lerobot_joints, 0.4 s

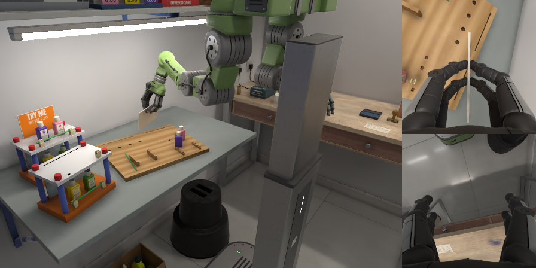R joints 100 -20 75 55 124 143 37, 10 -593 126, 0 0 -100, 97 -24 0, 126, tips 18 -74 147, 18 74 147, -18 74 147, -18 -74 147. L joints -24 22 50 30 110 127 -15, 612 77 149, 14 39 -91, 96 16 22, 0, tips 18 6 146, 18 -7 146, -18 -7 146, -18 6 146. Torso joints 844. Base. Camera -437 958 677, 57 -70 -44, -77 -64 2
{"right_j1.pos": 100.4, "right_j2.pos": -20.1, "right_j3.pos": 75.3, "right_j4.pos": 55.1, "right_j5.pos": 123.8, "right_j6.pos": 143.0, "right_j7.pos": 37.3, "right_grip.pos": 100, "right_thumb_x.pos": 18.4, "right_thumb_y.pos": -73.9, "right_thumb_z.pos": 146.7, "right_index_x.pos": 18.4, "right_index_y.pos": 73.7, "right_index_z.pos": 146.7, "right_middle_x.pos": -18.4, "right_middle_y.pos": 73.7, "right_middle_z.pos": 146.7, "right_ring_x.pos": -18.4, "right_ring_y.pos": -73.7, "right_ring_z.pos": 146.7, "left_j1.pos": -23.7, "left_j2.pos": 21.7, "left_j3.pos": 49.6, "left_j4.pos": 29.9, "left_j5.pos": 109.7, "left_j6.pos": 126.9, "left_j7.pos": -14.8, "left_grip.pos": 0, "left_thumb_x.pos": 18.2, "left_thumb_y.pos": 5.9, "left_thumb_z.pos": 145.8, "left_index_x.pos": 18.4, "left_index_y.pos": -7.3, "left_index_z.pos": 145.8, "left_middle_x.pos": -18.4, "left_middle_y.pos": -7.0, "left_middle_z.pos": 145.8, "left_ring_x.pos": -18.4, "left_ring_y.pos": 6.2, "left_ring_z.pos": 145.7, "t1.pos": 844.0, "forward.pos": 0.0, "left.pos": 0.0, "turn_left.pos": 0.0}

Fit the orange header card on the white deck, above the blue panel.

{"right_j1.pos": 100.2, "right_j2.pos": -19.8, "right_j3.pos": 75.1, "right_j4.pos": 55.0, "right_j5.pos": 123.9, "right_j6.pos": 142.9, "right_j7.pos": 37.6, "right_grip.pos": 100, "right_thumb_x.pos": 18.4, "right_thumb_y.pos": -73.8, "right_thumb_z.pos": 146.7, "right_index_x.pos": 18.4, "right_index_y.pos": 73.6, "right_index_z.pos": 146.7, "right_middle_x.pos": -18.4, "right_middle_y.pos": 73.6, "right_middle_z.pos": 146.7, "right_ring_x.pos": -18.4, "right_ring_y.pos": -73.6, "right_ring_z.pos": 146.7, "left_j1.pos": -10.0, "left_j2.pos": 1.6, "left_j3.pos": 59.8, "left_j4.pos": 54.5, "left_j5.pos": 113.2, "left_j6.pos": 135.8, "left_j7.pos": 12.1, "left_grip.pos": 0, "left_thumb_x.pos": 18.2, "left_thumb_y.pos": -16.1, "left_thumb_z.pos": 132.8, "left_index_x.pos": 18.4, "left_index_y.pos": 25.4, "left_index_z.pos": 124.0, "left_middle_x.pos": -18.4, "left_middle_y.pos": 24.8, "left_middle_z.pos": 125.0, "left_ring_x.pos": -18.4, "left_ring_y.pos": -24.7, "left_ring_z.pos": 124.8, "t1.pos": 844.0, "forward.pos": 0.0, "left.pos": -0.1, "turn_left.pos": 0.0}
